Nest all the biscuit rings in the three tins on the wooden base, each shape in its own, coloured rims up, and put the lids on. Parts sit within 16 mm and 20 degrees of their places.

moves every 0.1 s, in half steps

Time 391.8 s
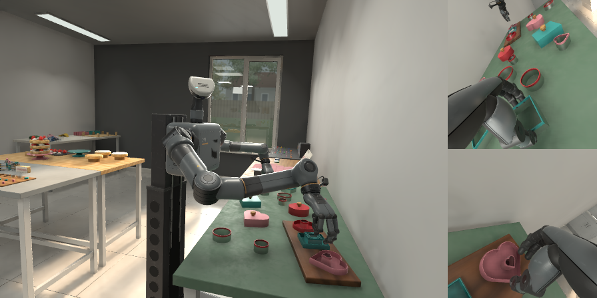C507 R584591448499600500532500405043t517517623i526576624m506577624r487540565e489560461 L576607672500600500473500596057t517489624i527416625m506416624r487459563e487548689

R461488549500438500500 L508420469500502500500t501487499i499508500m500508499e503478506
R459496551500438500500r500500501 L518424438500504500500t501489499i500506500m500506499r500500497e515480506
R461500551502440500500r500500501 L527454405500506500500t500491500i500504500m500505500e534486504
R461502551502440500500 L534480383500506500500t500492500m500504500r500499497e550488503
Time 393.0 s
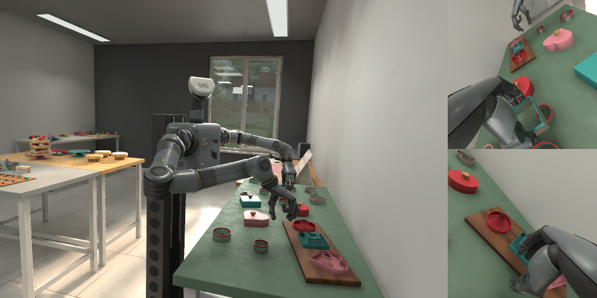C507 R558590481499600499599501515043t517517623i526576624m506577624r487540567e451554447 L594594602499600501486499599058t517491624i527416625m506416625r486457557e525534684

R463500548502442500500 L519500375498504498500r500500501e576570447
R463500552502440500500 L517500369498506498500
R463500550502440500500 L517500369498506498500t500493500
R466502546502446500500 L514500367498506498500
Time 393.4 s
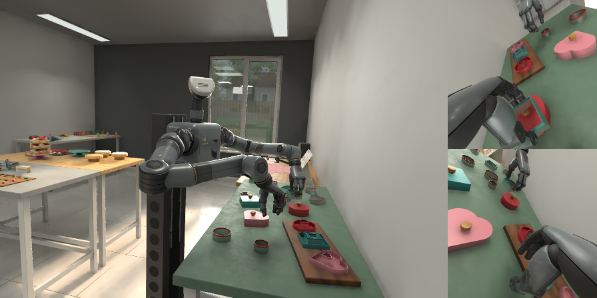C507 R550590493500600499583501556043t517517623i526576624m506577624r487540567e448549446 L598594575499600501490499600058t517491624i527416625m506416625r486457558e542547671

R468504540502462500500 L508500366498506500500
R476504529502478502500 L503498367498506500500t500492500m500504499
R488502515 L499498369498506498500
L495500368498508498500i500504500r500500499
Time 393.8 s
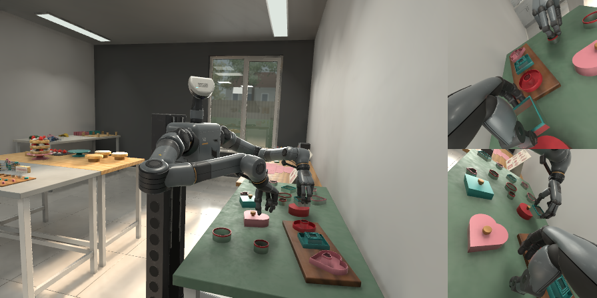C507 R546591498499600500573501568043t517517623i526576624m506577624r487540567e448548446 L599594546499600500495500600058t517491624i527416625m506416625r486457558e556556650

L494502366498508498500t501491499
L492500366500506498500
R500500500 L487500367500506498500
L481500368498506500500t500492500
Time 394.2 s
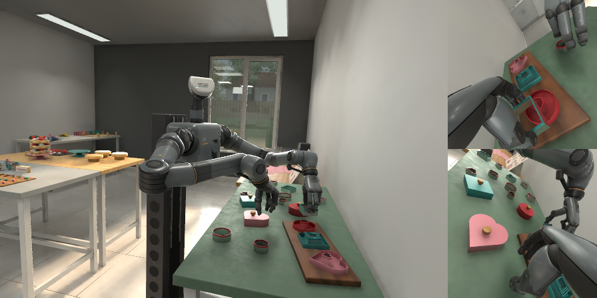C507 R546591498499600500574501568043t517517623i526576624m506577624r487540567e448548446 L597594518499600501500499600058t517490623i527416625m506416625r486457557e563558625

L475500370498506500500t500493500
L473500371498506498500t500494500i500503499m500503499
L471502371498506498500i500502500m500503500r500500501
L471502381498506498500
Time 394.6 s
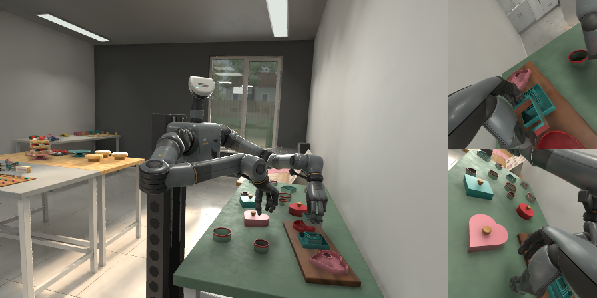C507 R546591498499600500574501568043t517517623i526576624m506577624r487540567e448548446 L592594490499600500504500600059t516491623i527416625m506416625r486457557e563555599

L476506404500506498500t501494500r500501502
L482508435i500503500
L492504471t501492500i500504500m500504499
L499502494r500500499
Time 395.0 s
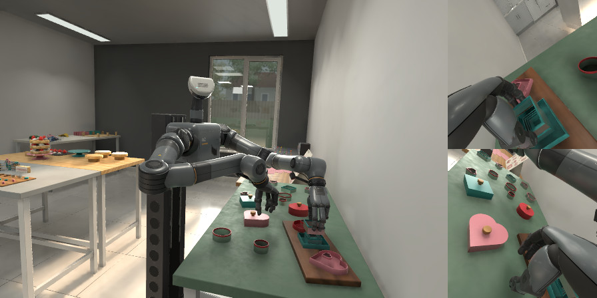C507 R546591498499600500574501568043t517517623i526576624m506577624r487540567e448548446 L589595479500600501506499600058t517491623i527416625m506416625r487458559e559551585

Lr500499499
L498502500498500500500t500493500
hold
hold
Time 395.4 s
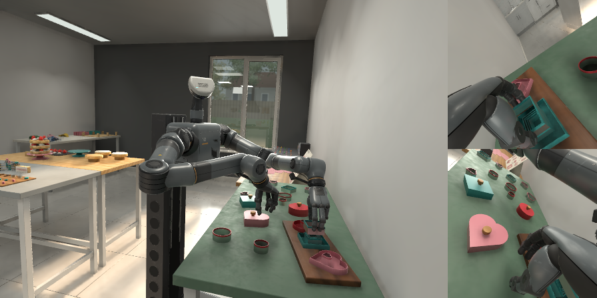C507 R546591498499600500574501568043t517517623i526576624m506577624r487540567e448548446 L589595479500600500506500600058t517491624i527416625m506416625r487458558e559552585

L500508500
L500516498500498500500t500491500r500500499
L498520498
L498522498m500504500
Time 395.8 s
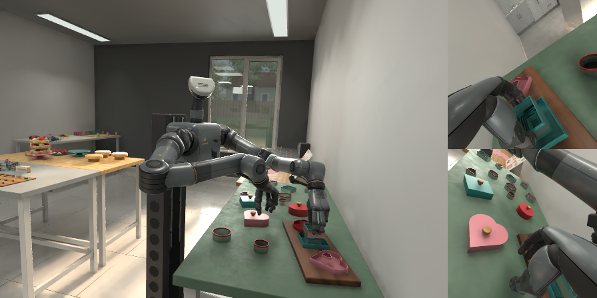C507 R546591498499600500574501568043t517517623i526576624m506577624r487540567e448548446 L589599478500600500505500600058t516490624i527416625m506416625r486458557e559553585

L500530500
L502536500500502500500i500504500m500505500
L502530500m500505499
L500518500t501491499
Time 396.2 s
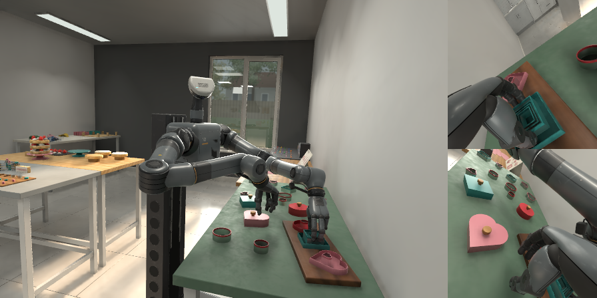C507 R546591498499600500574501568043t517517623i526576624m506577624r487540567e448548446 L589605478500600500506500600058t516490624i527416625m506416625r486458557e557555583

L498508500
hold
hold
Lt501493500m500504500
Rt500497500i500503500m500503500 Lt501495500i500503500m500503500
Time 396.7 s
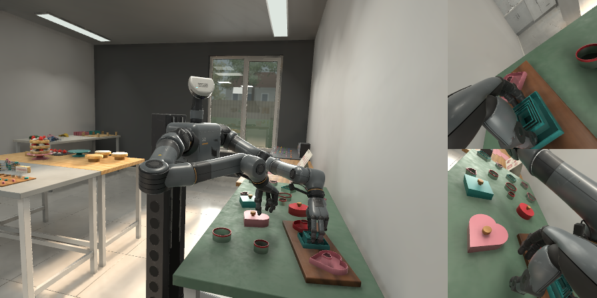C507 R546591498499600500574501568043t517517623i526576624m506577624r487540567e448548446 L589606478500600500506500600058t517490623i527416625m506416625r486458557e557555583

Rt500494500i501506500m500506500 Lt500498500i500501500m500501500
Lt499500500i500499500m500499500
L500500500500498500500t500501500i500498500
L500496500t500502500i500498500m500498500
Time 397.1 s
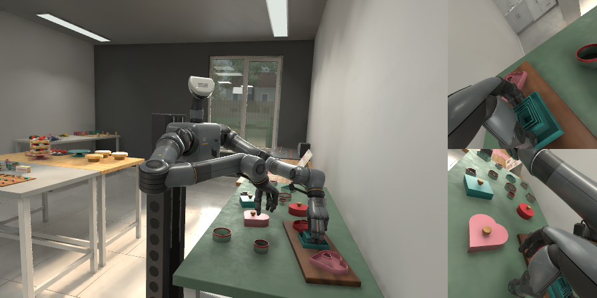C507 R546591498499600500574501568054t517512623i527582624m506582624r487540567e448548446 L589606478500600500505500600061t516492623i527415625m506415625r486458557e557556583

L500480502t500502500i500497500m500497500
R501500504 L501460504t500506500i501495500m500494500r500501501e515482512
R510500528500498500500 L511438526500494500500r500501505
R523502555500496500500 L525428552500488500500r500502506
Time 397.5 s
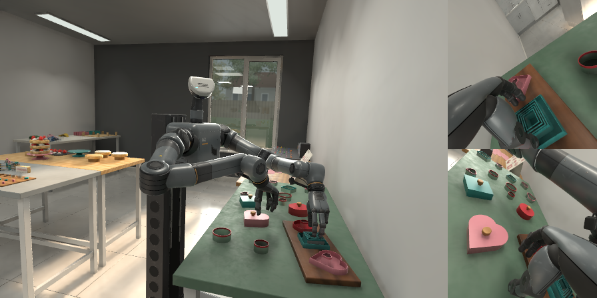C507 R547591500499600500573501568055t517511623i527582624m506583624r487540567e450550446 L590598480500600500503500600071t516497623i528410625m506409625r487458559e560553587

R537504586498492500500 L543448584500482500500i500499500r500501506
R546506607498488500500 L554478610500480502500r500501505
R549506617500486498500 L559496621500478502500
R549504619500484498500 L559500621500476500500
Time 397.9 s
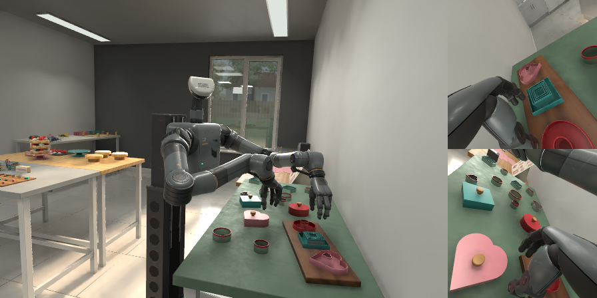C507 R556593521499600500568501574055t517511623i527582624m506583624r487540567e470559452 L600591502500600499489501599073t516498623i528409625m506409625r487460566e565555607

R547504619500484500500 L557502618502476500500r500500501
R547506617500486500500 L557500617502476502500
R549506617500486498500 L559500619500476502500
R549506617502486498500 L559502619500478500500e489492585
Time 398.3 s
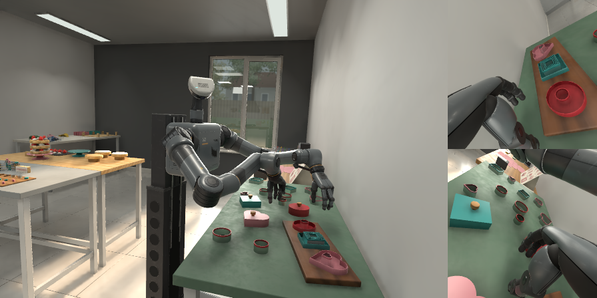C507 R567594547499600499559502581055t517511623i527582624m506583624r487540567e493564466 L613591528500600499470501596073t516498623i528409625m506409625r487460567e563557628

R549506619502486498500 L559500619502478500500
R549506617500486498500 L557498617502476500500
R549506615500486498500 L557500617500476500500
R549508615502486498500 L557500617500478500500
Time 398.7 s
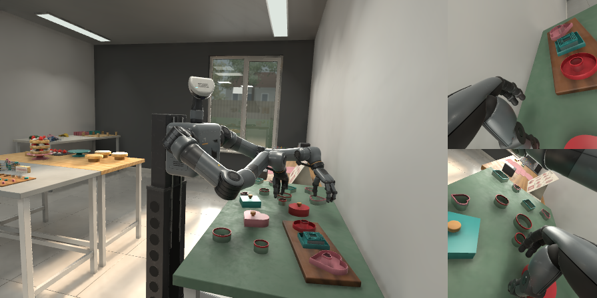C507 R577596573499600499550502587055t517511623i527582624m506583624r487540567e510562486 L625591554500600500454500589073t516498623i528409625m506409625r487460567e559555644

R551510616502486498500 L557500618500478500500
R548518607502488498500 L557500618502476500500
R534530577502492498500 L557500617502476500500
R519538543502494498500e510490546 L554500610500478500500
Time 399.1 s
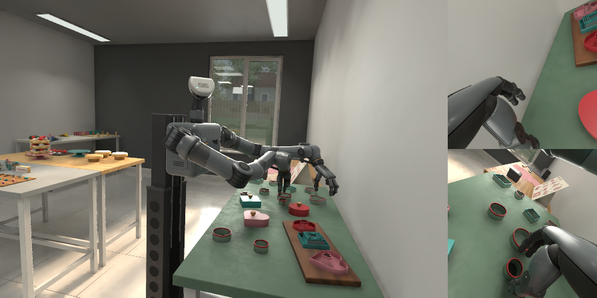C507 R587600596498600499541502591055t517511623i527582624m506583624r487540567e519558508 L638591580500600500439500579073t516498623i528409625m506409625r487460567e555552655

R510528515e506492517 L544504591500484500500
L532506565502490500500
L518504535
hold
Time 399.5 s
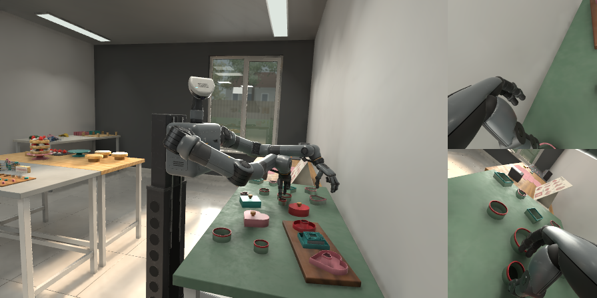C507 R588603598499600500540501592055t517511623i527582624m506583624r487540567e520556510 L645592595500600500433500574073t516498623i528409625m506409625r487460567e553550658

hold
hold
hold
hold
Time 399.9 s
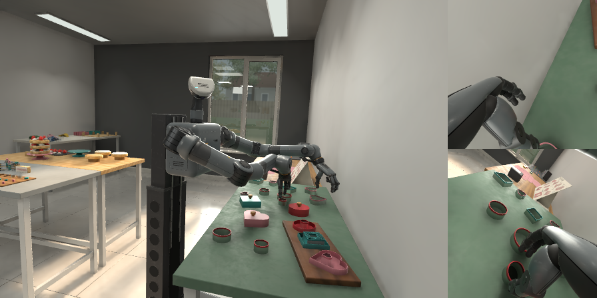C507 R588603598499600500540500591055t517511623i527582624m506583624r487540567e520557510 L645592595500600500433500574073t516498623i528409625m506409625r487460567e553550658

R505504495
R508508489
R505514493
R503520496e502494498
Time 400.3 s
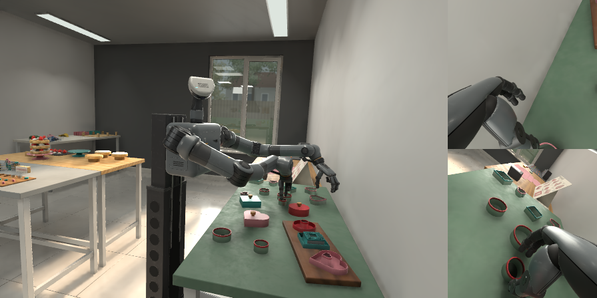C507 R589606596499600500540500591055t517511623i527582624m506583624r487540567e520557510 L645592595500600500433500574073t516498623i528409625m506409625r487460567e553550658

R500524500e504488497
R500526500e502494498
R500522500
R500516500
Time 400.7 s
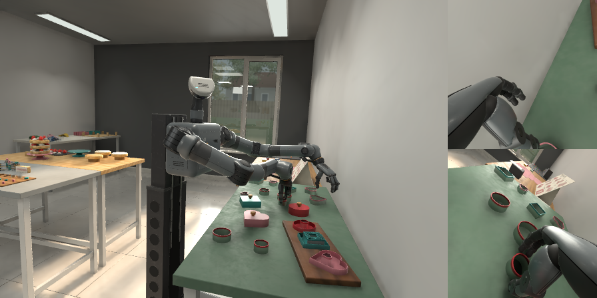C507 R589611596499600500540500591055t517511623i527582624m506583624r487540567e520556510 L645592595500600500433500574073t516498623i528409625m506409625r487460567e553550658

hold
R498502500
hold
hold
Rt500504500i500497500m500497500 L489504523500492500500t500503500i500497500m500497500
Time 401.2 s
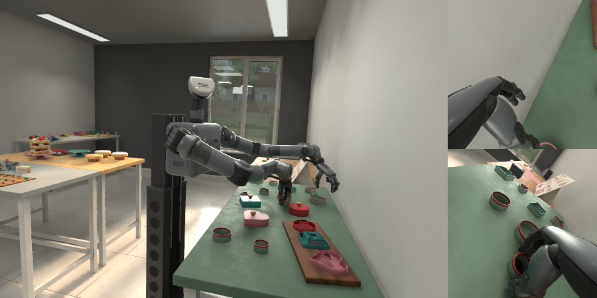C507 R589612596499600500540500591055t517511623i527582624m506583624r487540567e520556510 L645592595500600500433500574073t516498623i528409625m506409625r487460567e553550658

Rt500507500i499495500m500495500 L479508550498482500500t500505500i501495500m500495500
Ri499495500m500495500 L470512575498464500500e449482564
Rt500505500i500495500m500495500 L462514588500446500500
Rt500503500i500496500m500495500 L458516589500440500500
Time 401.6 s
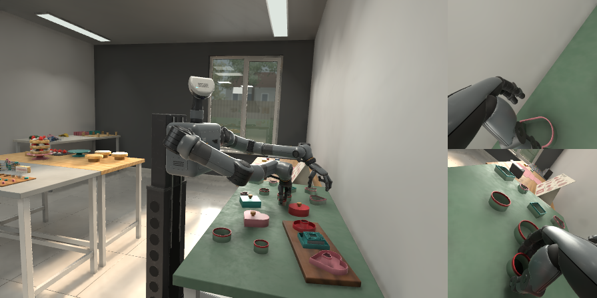C507 R589612597499600500540500591043t517518623i526577624m506577625r487540567e520556510 L639594610500600500416500554083t516503623i528404625m506404625r487460567e543546671

Rt500501500i500499500m500499500 L460516588500438500500
Rt501505499i500498500m500498499r500500499 L462516588500438502500
R500496498t501511499i500496500m500496499r500500497 L462518590500438502500
R500480500t501512498i500495499m500495498 L460518591500436500500
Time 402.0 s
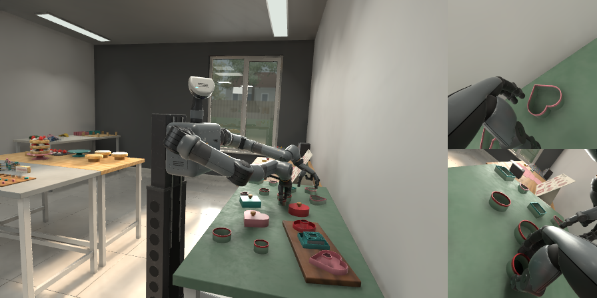C507 R589611596499600500540500591039t517520623i526575625m506575624r487540565e520556510 L630598629500600500400500510083t516503623i528404625m506404625r487460567e529541681

R500458498t501512498i499493499m500493499r500500497 L460518591500436500500
R500434484m500492499r500500497 L461518594500436502500
R501420464m500493499r500500497 L461516594500436502500
R503434430t500511498r500500497 L462516592500436502500
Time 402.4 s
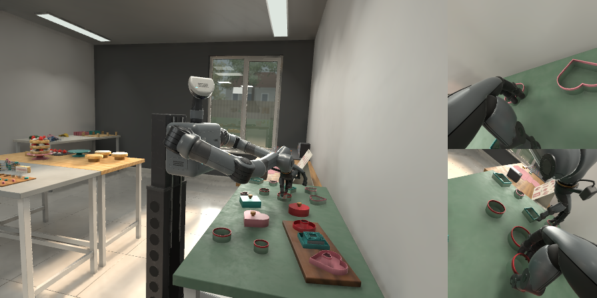C507 R589598593500600500541500591037t517521623i526574624m506574625r487540562e521552505 L621601649500600500407500463083t516503623i528404625m506404625r487460567e519542685

R503460400t500510498m500494498r500500497 L462516588500440502500
R503484383t500509499i500495500m500495499 L468512574500454502500
R504496379t501508499r500501498 L474510557502472500500e477502507
R502502379i500496499m500496499r500501498e468498425 L486506532502486500500
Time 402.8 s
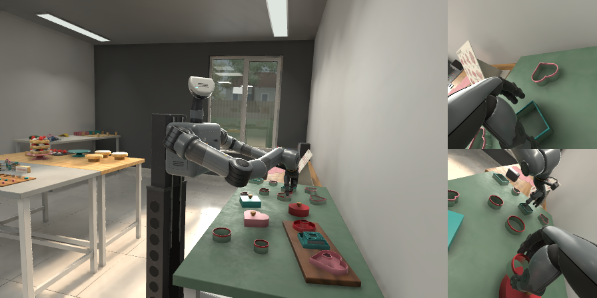C507 R590593569500600500540500591038t516520623i526574625m506574625r487541558e516552488 L614604665501600500425500434083t516503623i528404625m506404625r487460567e512544687

R502502379t501507499i500497499 L494502513
R504502379t501505499i500498499m500497499r500501499 L500500502
R504502379i500498500r500501501
R504500379t500506499i500497500
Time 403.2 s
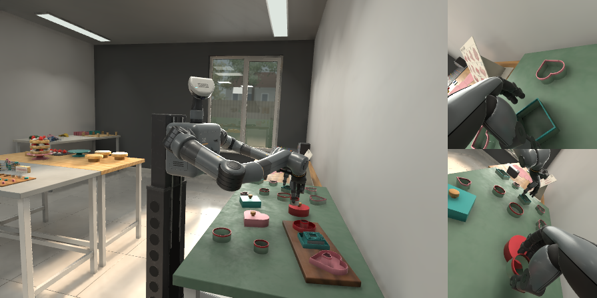C507 R591593543500600500540500592038t517519623i526574624m506574624r487542557e508552474 L614604667500600500426500432083t516503623i528404625m506404625r487460567e512544687

R504500379t500509499i500496500m500496499
R504502381t501510499i500495499r500500499
R503504387m500495499
R502506411
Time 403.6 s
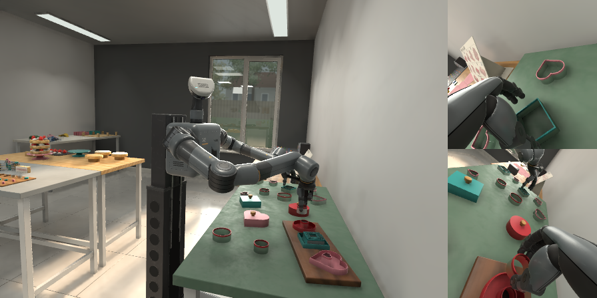C507 R591593517500600500540500592038t517520624i526574624m506574624r487542557e501551465 L614604667500600500426500432083t516503623i528404625m506404625r487460567e512544687

R502508440t501508499i500496500m500496499e488490486
R500506470t501507499i500497500
R499502490
R500502500498502502500t500506499m500497499r500500501
